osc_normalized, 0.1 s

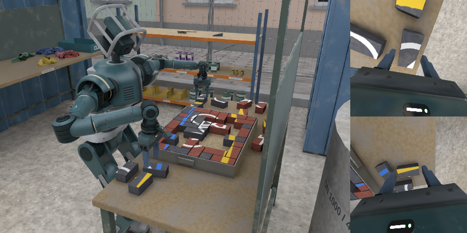R 407 -360 170, 0 0 -100, 0 -100 0, 68. L 255 671 67, 1 1 -100, -100 4 -1, 68. Base. Camera 907 -1246 811, -37 83 -41, 91 41 0

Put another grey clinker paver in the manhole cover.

[0.000, 0.000, 0.000, 0.000, 0.000, 0.000, -0.23, -0.003, 0.001, -0.024, 0.000, 0.000, 0.000, -0.23, 0.000, 0.000, 0.000]
